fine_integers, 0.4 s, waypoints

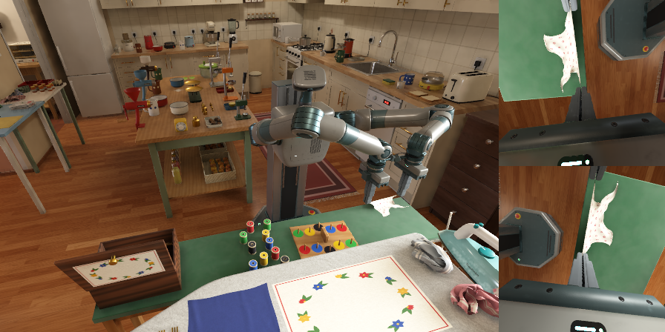R 480 128 844, 1 2 -100, 100 2 1, 2. L 479 308 841, 0 -2 -100, -100 -3 0, 2. Base. Camera 1242 -607 1633, -82 21 -54, 27 96 -3
48029,12830,84384,-21935,-22328,-308,178,47916,30785,84079,22447,-21798,151,170,0,0,0

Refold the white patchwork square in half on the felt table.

45486,12583,82178,-21979,-22351,-185,0,45410,30868,81864,22455,-21809,59,0,-7,-5,4
